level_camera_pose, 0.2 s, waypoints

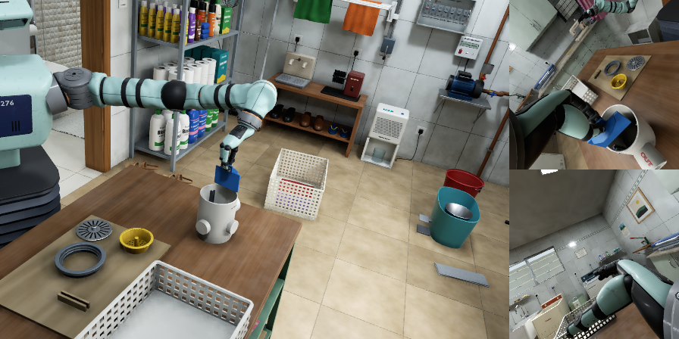R -566 448 598, 93 6 37, 37 -30 -88, 81, tips 13 -10 103, 18 89 104, 3 90 105. L 12 518 975, 0 100 0, 53 0 85, 0, tips 13 -33 104, 17 -44 105, 4 -44 105. Base. Camera 726, 8 47 88, 99 -16 0
R359612400593506537537470412081t500500500i500500500m500500500 L503629494500600500553500585000t500500500i500500500m500500500 B500500500

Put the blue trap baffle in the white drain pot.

L503631494499600498554502584000t501487495i500510496m500505498
